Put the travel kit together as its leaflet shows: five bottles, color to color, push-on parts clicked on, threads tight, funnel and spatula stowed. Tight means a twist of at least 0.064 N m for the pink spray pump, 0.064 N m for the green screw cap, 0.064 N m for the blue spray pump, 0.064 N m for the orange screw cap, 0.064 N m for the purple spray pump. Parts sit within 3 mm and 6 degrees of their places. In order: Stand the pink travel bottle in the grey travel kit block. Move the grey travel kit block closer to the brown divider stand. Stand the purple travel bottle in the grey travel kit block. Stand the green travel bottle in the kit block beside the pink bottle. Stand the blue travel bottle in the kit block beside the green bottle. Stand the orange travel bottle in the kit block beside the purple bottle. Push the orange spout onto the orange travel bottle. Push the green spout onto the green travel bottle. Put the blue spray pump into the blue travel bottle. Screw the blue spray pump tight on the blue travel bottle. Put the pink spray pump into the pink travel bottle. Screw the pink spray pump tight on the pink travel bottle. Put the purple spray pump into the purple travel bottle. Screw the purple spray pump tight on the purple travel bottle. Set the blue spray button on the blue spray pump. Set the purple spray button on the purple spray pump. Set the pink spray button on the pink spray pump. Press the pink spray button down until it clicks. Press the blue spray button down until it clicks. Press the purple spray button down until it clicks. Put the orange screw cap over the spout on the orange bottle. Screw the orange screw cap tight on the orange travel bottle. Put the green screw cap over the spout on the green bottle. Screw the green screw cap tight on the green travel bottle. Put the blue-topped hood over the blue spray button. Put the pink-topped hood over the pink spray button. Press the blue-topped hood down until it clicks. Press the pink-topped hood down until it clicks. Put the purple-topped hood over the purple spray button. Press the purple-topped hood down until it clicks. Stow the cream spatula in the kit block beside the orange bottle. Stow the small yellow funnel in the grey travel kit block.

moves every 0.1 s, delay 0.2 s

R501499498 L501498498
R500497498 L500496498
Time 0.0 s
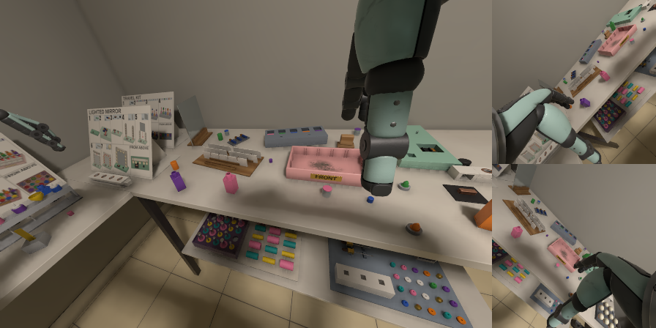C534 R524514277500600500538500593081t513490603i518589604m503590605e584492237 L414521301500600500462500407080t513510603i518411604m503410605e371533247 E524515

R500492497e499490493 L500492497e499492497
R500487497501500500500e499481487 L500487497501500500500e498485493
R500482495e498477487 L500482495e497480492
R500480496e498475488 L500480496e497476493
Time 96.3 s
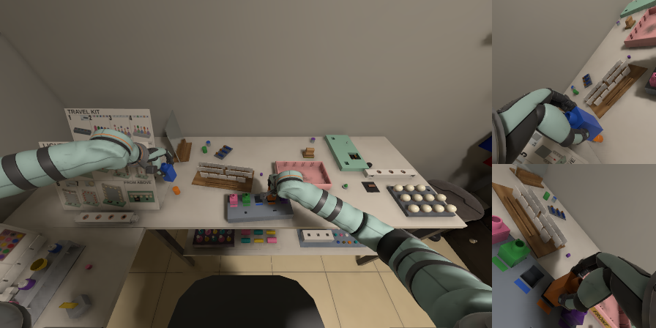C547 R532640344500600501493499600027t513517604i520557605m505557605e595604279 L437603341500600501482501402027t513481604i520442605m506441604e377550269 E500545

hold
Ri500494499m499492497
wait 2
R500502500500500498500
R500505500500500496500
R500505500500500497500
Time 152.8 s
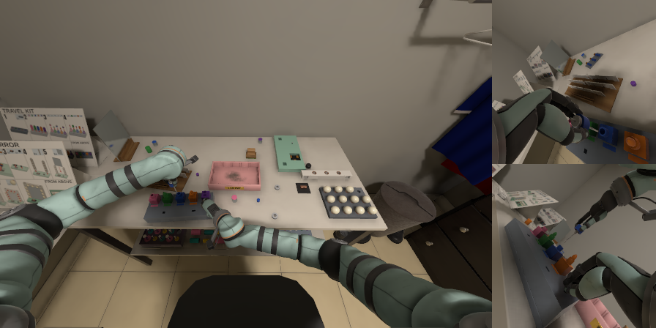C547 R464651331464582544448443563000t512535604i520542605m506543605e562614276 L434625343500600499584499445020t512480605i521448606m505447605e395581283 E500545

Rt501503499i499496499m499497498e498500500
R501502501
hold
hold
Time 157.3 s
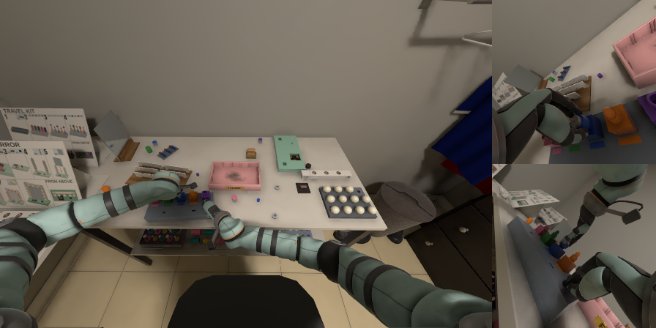C547 R464653331463582544448443563000t512539602i520539605m505543606e561614275 L435643344499600500542501409020t512480604i520447606m505446605e389582276 E500545

L501500499499540499500i498509497
L501500499499540499500
L501500498499539500500
L501500498499538499500e504466520
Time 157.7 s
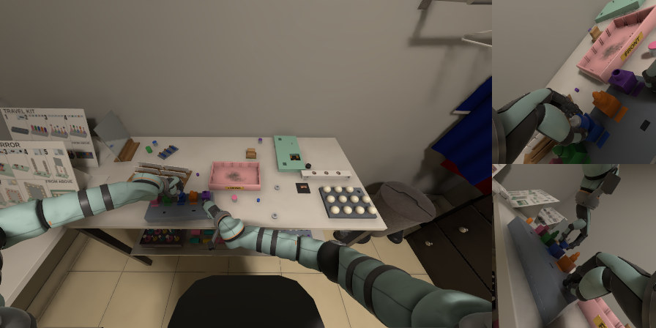C547 R464653331463582544448443563000t512539602i520541605m506543606e562614275 L435643344499600500482500402020t512479605i521447606m505446605e383571273 E500545

L500500499499535499500
L498500501500530501500e504501506
L500499500500530501500
L500499498499535499500
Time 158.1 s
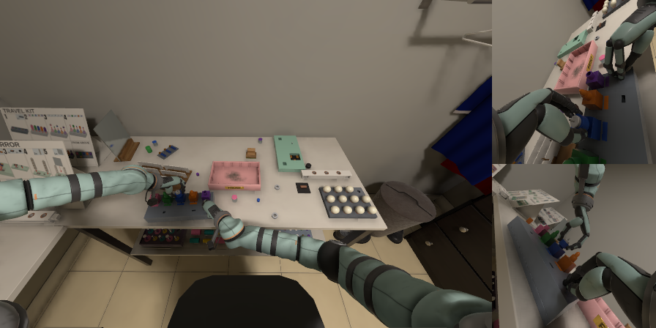C547 R464653331463582544448443563000t512539602i520541605m506544606e562614275 L435643343499600500432499427020t511479604i520448606m505446605e383558279 E500545

L500500498499539499500
L501500498499540500500
L501500499499540500500
L500499499499539500500
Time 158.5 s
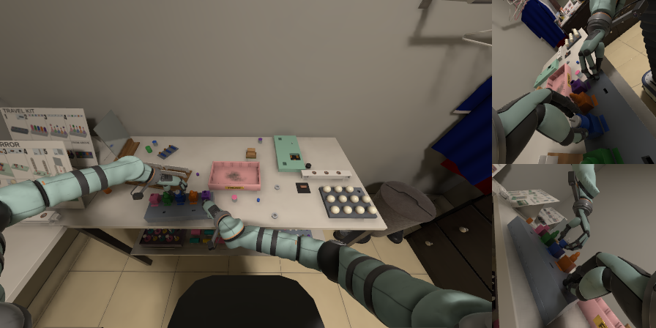C547 R464653331463582544448443563000t512539602i520541605m506544606e562614275 L435643344499600500404499471020t512479605i520447606m505446605e386567280 E500545

L500499498500539501500
L500499499500540501500
L500499499499540501500
L500499499499539501500e532500524
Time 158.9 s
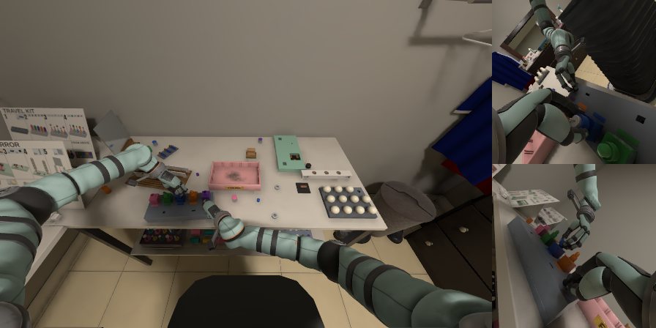C547 R464653331463582544448443563000t512539602i520541605m506544606e562614275 L435643343500600501405500531020t512479604i520447606m505446605e395572288 E500545

L500499499500537501500
L500499500500529501500
L500499499500519501500t502492498i499506498m500503499
L500499499500510501500t500498500i500501500m500501500
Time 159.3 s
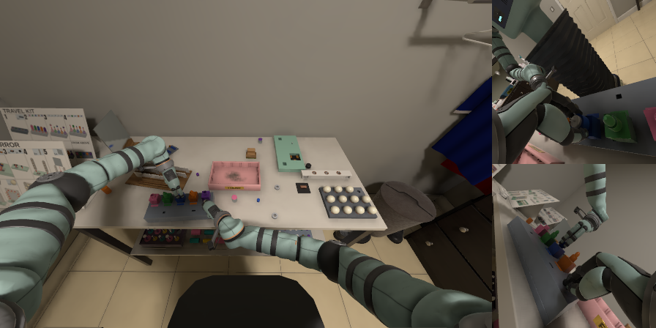C547 R464653331463582544448443563000t512539602i520541605m506543606e561614275 L435643343500600500439500579020t512479604i520447606m505446605e408573298 E500545

Lt500501500i500499500m500499500
Lt500501500i500498500m500498500
Lt500501500i500498500m500497500
Lt500502500i500497500m500497500
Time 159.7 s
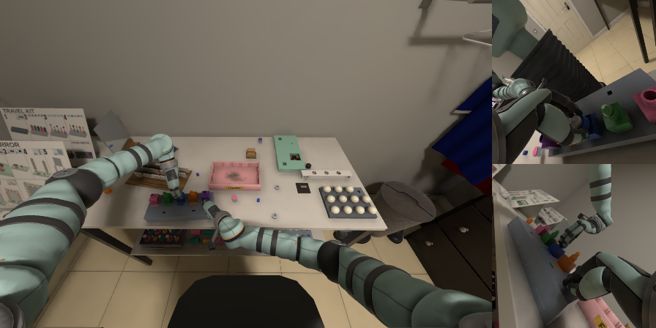C547 R464653331463582544448443563000t512539602i520541605m506544606e561614275 L434643343499600500455500589023t512481605i520446606m505445605e412573300 E500545

L501499499t500504500i500493500m500495500
Lt501502500
Lt501499500i500496499
hold
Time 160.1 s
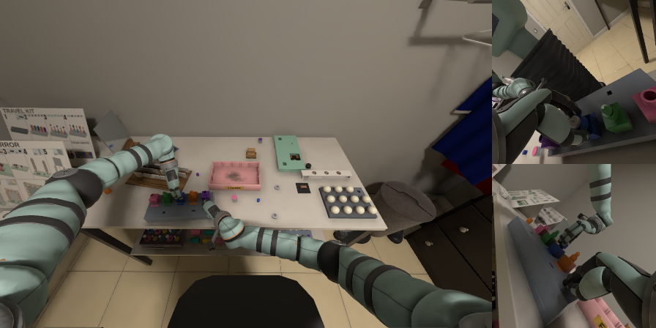C547 R464653331463582544448443563000t512539602i520541605m506544606e562614275 L435643343499600500455500589030t512484605i520441606m505441605e412573300 E500545

hold
hold
L501498499500490500500
L501498499500478499500
L501499499500466499500i500501500
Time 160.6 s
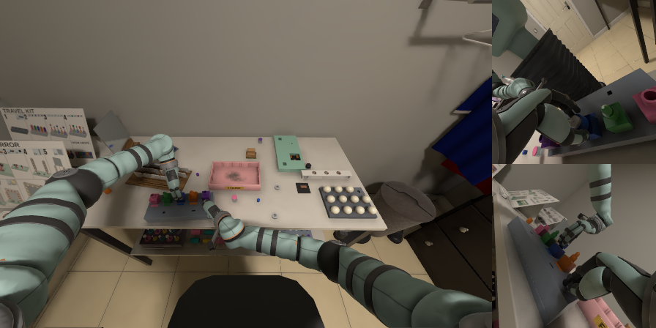C547 R464653331463582544448443563000t512539602i520541605m506544606e562614275 L435643343499600500455500589030t512482605i520439605m505439605e412573300 E500545

L500499499500457500500e470497481
L500498499500454500500
L501498499500453499500
L501498500501452499500
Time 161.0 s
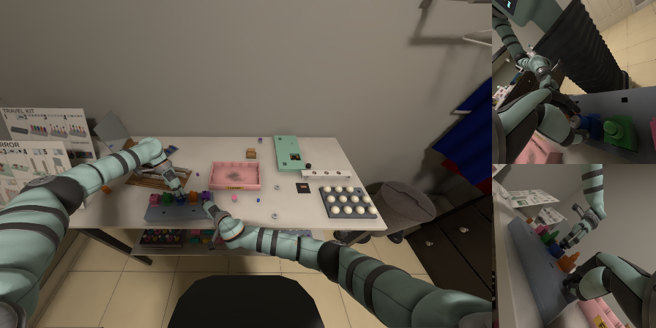C547 R464653331463582544448443563000t512539602i520541605m506544606e562614275 L435643343499600500413499550030t512482605i520440605m505439605e398572291 E500545

L501498500501452500500e472489473
L501498500500453500500
L501499499500454500500
L501499499501461500500e489477493
